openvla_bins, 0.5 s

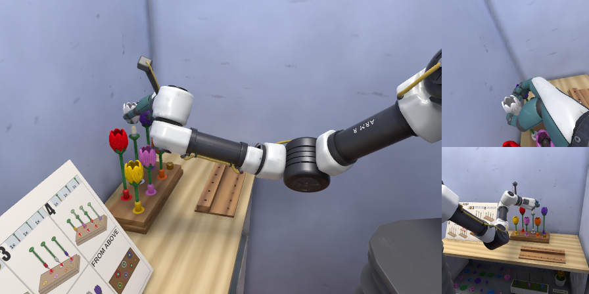R -228 -90 869, -82 28 50, 35 -44 83, 32, tips 15 23 124, 24 71 125, 7 70 125, -10 42 58, -22 41 53. Base. Camera 597, 3 -88 -48

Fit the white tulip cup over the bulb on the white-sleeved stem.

129 132 129 139 127 130 47 128 128 128 128 128 128 127 127 128 128 128 128 128 127 129 128 128 128
